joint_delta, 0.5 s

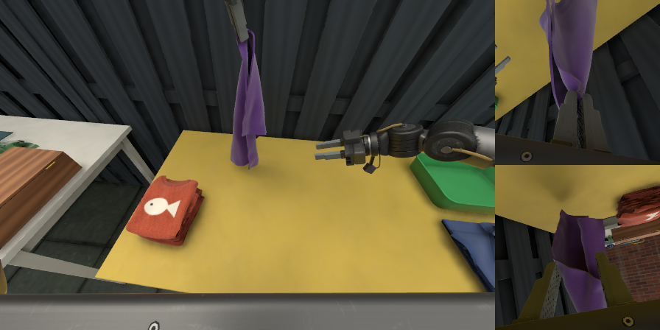R joints 95 69 -107 114 -20 22 74, 519 -242 1027, 28 84 -47, -95 32 0, 40. L joints 140 0 -114 60 -69 47 98, 600 12 1326, 29 -27 -92, 86 49 13, 4. Torso joints 726. Base. Camera 128 -1 1418, 65 0 -76, 0 -100 0

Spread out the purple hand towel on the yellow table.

R513511515574505370577500 L492458467415490538639496 B500500500
